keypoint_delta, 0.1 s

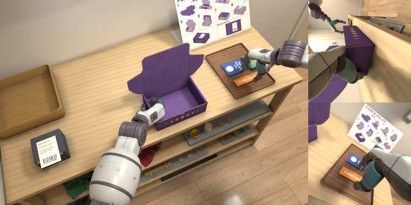R 395 943 754, -2 100 0, -40 0 92, 55, tips 21 20 153, 30 95 155, 6 95 154. L -78 966 606, -33 55 77, -92 -1 -39, 5, tips 22 -45 153, 30 -70 154, 6 -70 154. Base. Camera 1808, -4 84 54, 100 5 0

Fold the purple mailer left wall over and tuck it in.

R496525500502500496497500504t500500500i500500500m500501500 L500501500496499499504499502t500500500i500501500m500500500 B500500500
